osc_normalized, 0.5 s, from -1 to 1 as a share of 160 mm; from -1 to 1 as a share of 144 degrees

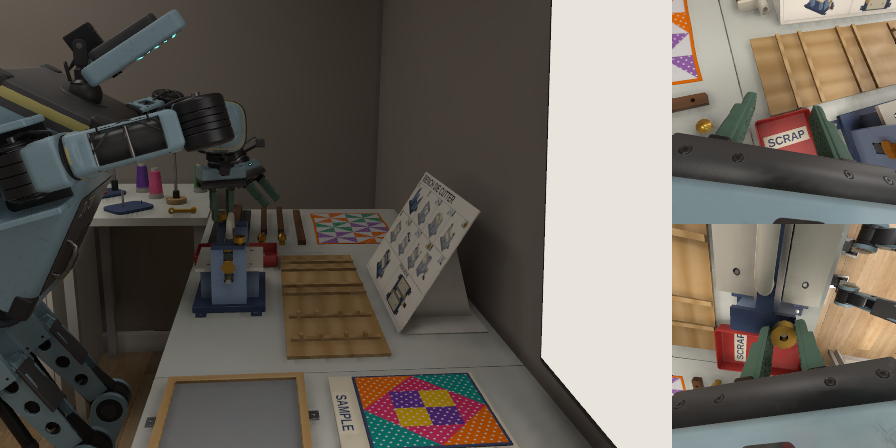R 394 64 171, 0 0 -100, -92 -39 0, 26. L 512 242 169, 63 -31 -71, -44 -90 -1, 61. Base. Camera 491 -1409 554, 12 96 -26, 99 -12 2

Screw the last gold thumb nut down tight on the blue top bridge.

[0.002, -0.002, 0.006, 0.000, 0.000, 0.289, 0.25, 0.000, 0.000, 0.000, 0.000, 0.000, 0.000, -0.11, 0.000, 0.000, 0.000]
